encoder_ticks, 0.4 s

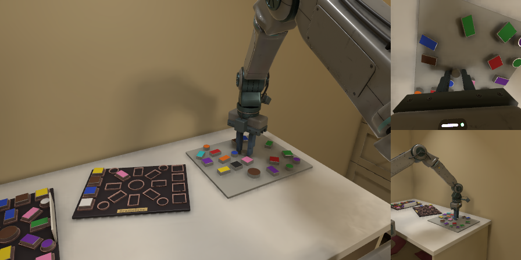R joints 6 54 -14 84 18 44 41, 629 -154 27, 0 1 -100, -93 -36 0, 28. Torso joints 538. Base. Camera 31 319 469, 80 -40 -45, -45 -89 -1
2120,2666,1886,3008,2251,2548,2515,28,538,0,0,2048

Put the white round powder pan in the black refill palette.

2120,2668,1887,3009,2252,2544,2514,15,538,0,0,2048
